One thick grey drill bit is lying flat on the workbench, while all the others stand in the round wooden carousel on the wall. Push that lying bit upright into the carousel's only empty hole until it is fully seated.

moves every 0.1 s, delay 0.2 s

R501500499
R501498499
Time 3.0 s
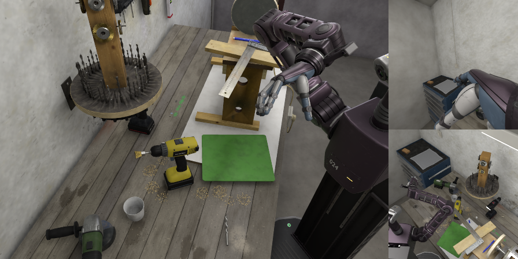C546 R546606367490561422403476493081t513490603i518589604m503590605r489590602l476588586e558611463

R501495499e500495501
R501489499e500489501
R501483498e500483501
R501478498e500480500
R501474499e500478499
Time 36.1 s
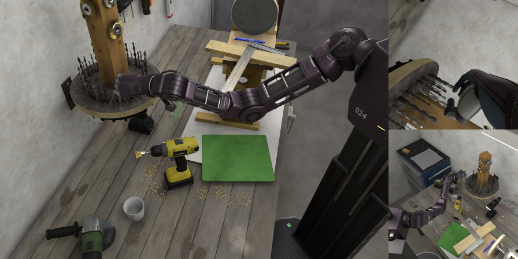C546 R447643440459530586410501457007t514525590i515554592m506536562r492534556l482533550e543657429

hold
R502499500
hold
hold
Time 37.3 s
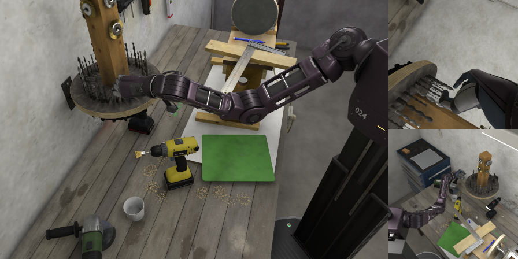C546 R448641438459530586410501457010t539538592i513579600m504542586r492533570l481531556e543657428

Rt491520485i503505495m502512492r500531487l491536491
Rt493506497i499493506m502498501r501506495l498510493
Rt497491507i494474518m500469514r501486508l500498501
Rt493479512i492450521m500433500r503448510l503475510
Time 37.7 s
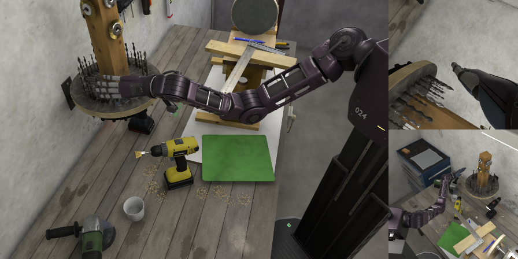C546 R448641438459530586410501457023t550585563i522618585m503624592r485616588l468597578e543657428

Rt485468509i495437511m501423471r505424484l510444498
Rt475462499i499452501m502449457r505438462l512442474
Rt479471495i501474497m502483467r503472461l506464466
Rt486483496i501491498m501497487l504490476
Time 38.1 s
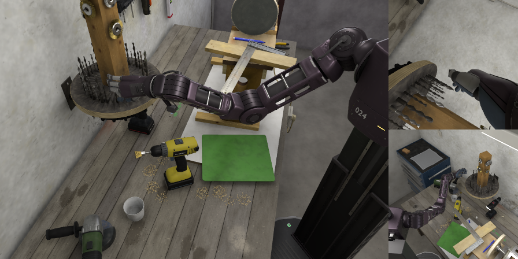C546 R448641438459530586410501457000t541568573i513568608m504554595r489561598l475568587e543657428

Rt493492497i500496499r500499493l503500490
R502499499t498498498r500500496
R504500499499500501500t499498499l501500497
R507501499497500501500t499499499l500500499
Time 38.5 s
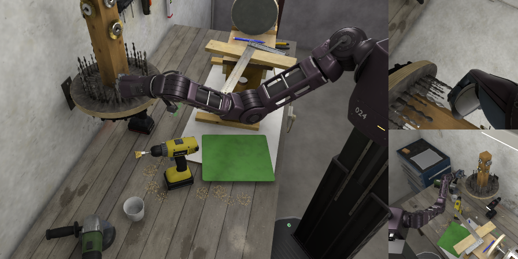C546 R448641438459530586410501457000t520539569i514543605m505537563r492533559l480532553e543657428

R512502499494501501500r500500499
R517504499490502501500t499500500
R522507501486503502500
R526508504483504503500
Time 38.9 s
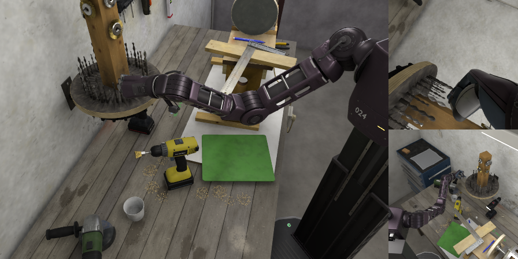C546 R450642438459533585410498457000t518537567i514540605m505536563r492534556l481532550e544658428

R526510509482505504500
R523510513482505503500
R518510515484504503500
R514509515486503502500
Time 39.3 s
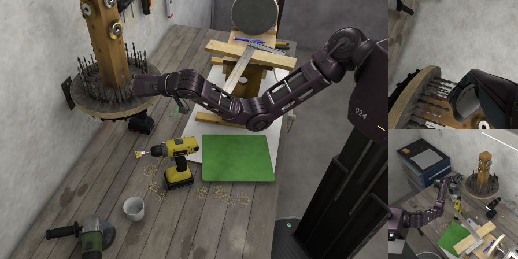C546 R459646439461549578408486463000t518537568i514540605m505536563r492534556l481532550e550664427

R509509513490503502500
R504509510493502501500
R499512508
R495516507
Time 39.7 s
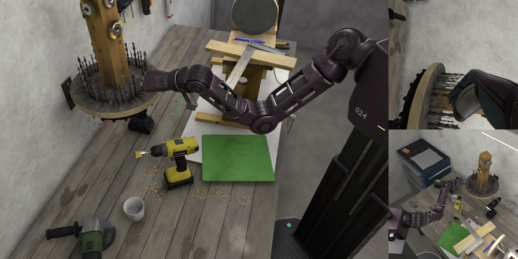C546 R464651445462563568407476471000t518537568i514540605m505536563r492534556l481532550e554668428

R493520506
R493520506
R494519505
R494518505
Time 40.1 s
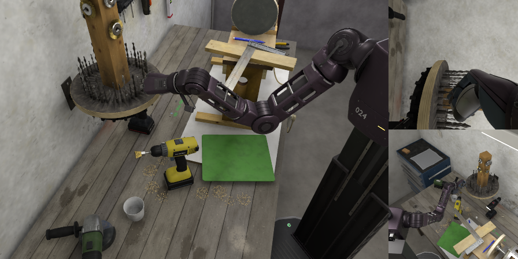C546 R463657448463565567407475473000t518537568i514540605m505536563r492534556l481532550e556670430

R496514504
R497510503
R498505500
R497504497500501500500
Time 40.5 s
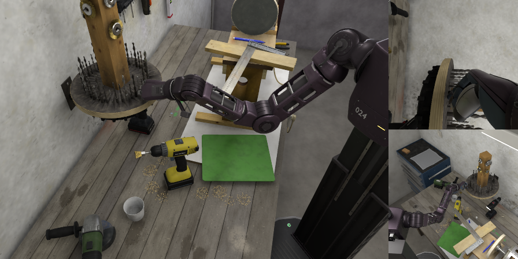C546 R460664450463564567407475473000t518537568i514540605m505536563r492534556l481532550e557671431

R493504493500502500500
R489504489500503499500
R484504485500504499500
R479504482499505499500
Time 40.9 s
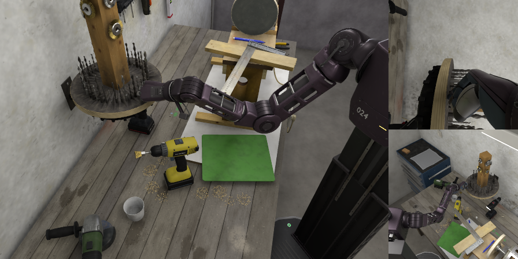C546 R459665450463564568407474474000t518537568i514540604m505536563r492534556l481532550e556670430

R474504480499506499500e479479486
R471504481500506499500e475474490
R470504485500506499500e474469491
R471504488500506500500e474465491
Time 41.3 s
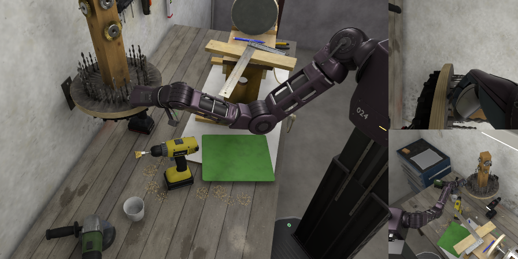C546 R451665444468564569405474480000t518537568i514540605m505536563r492534556l481532550e550664424

R475503492500505500500
R480503494500504500500
R486503496499503499500
R492503498i501497499
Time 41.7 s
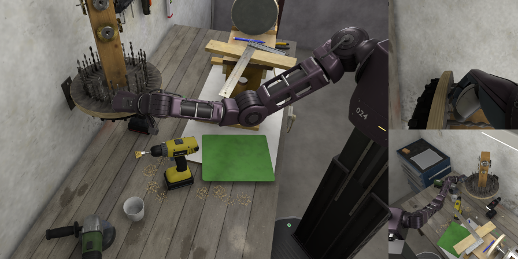C546 R440665439474564572404474488000t518537568i514542605m505536563r492534556l481532550e540651421

R496498497i501496499
R499491495i501495498
R502483483500500500500
R506477469i500499500
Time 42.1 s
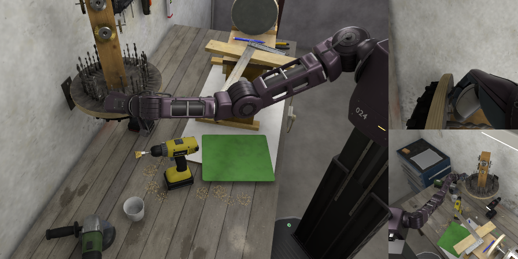C546 R436665438476564573404475491000t518537568i514543605m505536563r492534556l481532550e535642420

R509478456i500502501
R509482452
R507488461i500501500
R505492474
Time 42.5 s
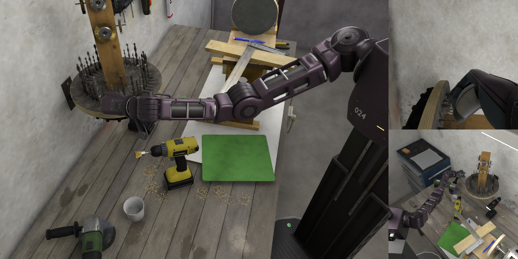C546 R437658428476565572404475491000t518537568i515539604m505536563r492534556l481532550e535640414

R504496487
R502498495i500499500
Ri500498500
Ri500499500
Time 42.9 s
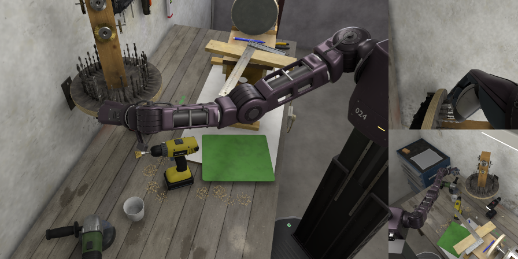C546 R438655416476564573404475491000t518537568i515540604m505536563r492534556l481532550e535635408

Ri500501500
Rt500500501i499503501
Rt500501508i499512503m499500506r500500502
Rt498489528i498529504m499507523r500499516l501498508
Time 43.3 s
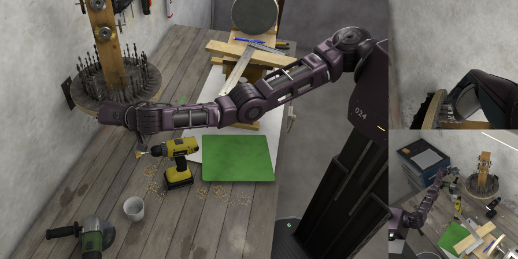C546 R438655416476564573404475491000t518537568i515539604m505536563r492534556l481532550e535635408

Rt496467535i501536501m498529538r498517540l500505529
Rt495453525i503536497m499548534r497546543l496530540
Rt497465510m499546518r498551528l495555526
Rt499480498i503515496m499525504r500539507l497546507
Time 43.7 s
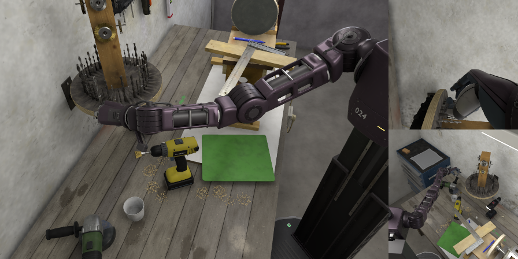C546 R438655416476565573404475491014t516528595i513565608m504543587r491533575l481530562e535635408

Rt500493498m500511499r501518499
Rr500508498l500508496
Rl499504498
hold
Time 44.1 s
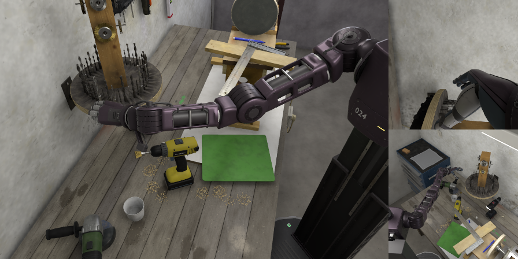C546 R438655416476565573404475491081t513490603i517585605m503588605r490588603l477583588e535635408

Rr500501500l500501500
hold
Rl500501499
hold
hold
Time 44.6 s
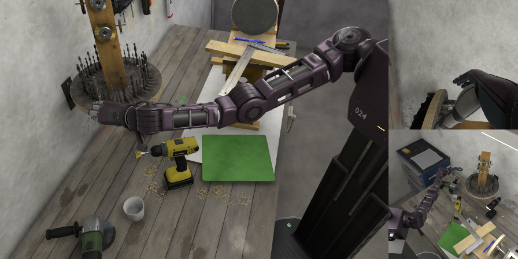C546 R438655416476565573404475491081t513489603i518586605m503590605r489590602l477587587e535635408

hold
hold
Ri500503499
hold
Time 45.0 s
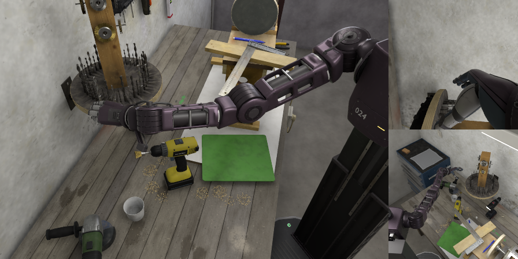C546 R438655416476565573404475491081t513489603i518586605m503590605r489590602l477585587e535635408

hold
hold
hold
hold
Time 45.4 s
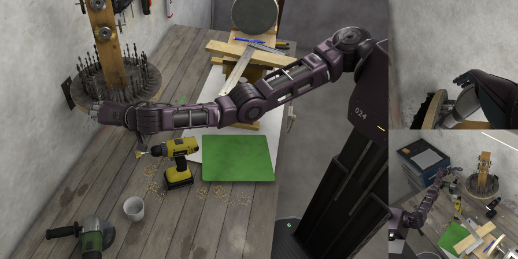C546 R438655416476565573404475491081t513489603i518587605m503590605r489590602l477585587e535635408

done
